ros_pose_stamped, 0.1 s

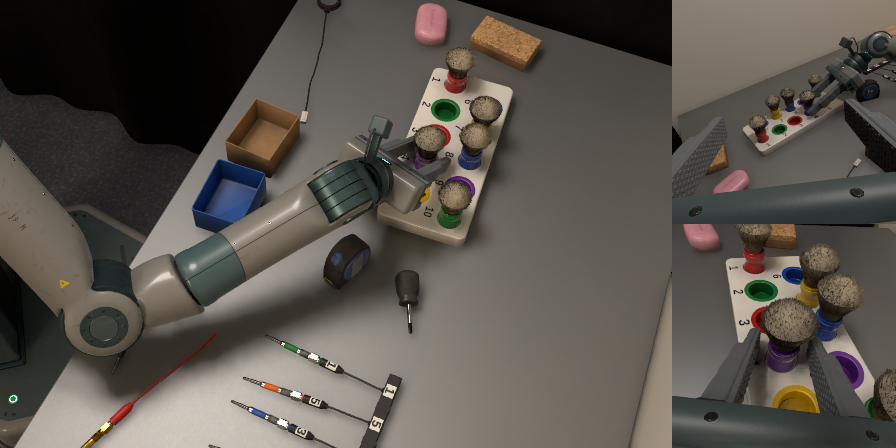R 739 -255 49, 68 49 -54, 58 -81 0, 51. L 641 88 275, 41 -87 -26, -91 -41 -4, 128. Camera 383 -977 1107, 15 51 -85, 97 -25 2
right_pose: {position: {x: 0.7395, y: -0.2545, z: 0.0490}, orientation: {x: -0.834, y: -0.269, z: -0.458, w: 0.148}}
right_gripper: {position: 0.0510}
left_pose: {position: {x: 0.6412, y: 0.0877, z: 0.2747}, orientation: {x: 0.663, y: -0.440, z: 0.518, w: 0.315}}
left_gripper: {position: 0.1280}

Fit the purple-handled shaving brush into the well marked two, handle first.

right_pose: {position: {x: 0.7395, y: -0.2545, z: 0.0495}, orientation: {x: -0.834, y: -0.269, z: -0.458, w: 0.148}}
right_gripper: {position: 0.0110}
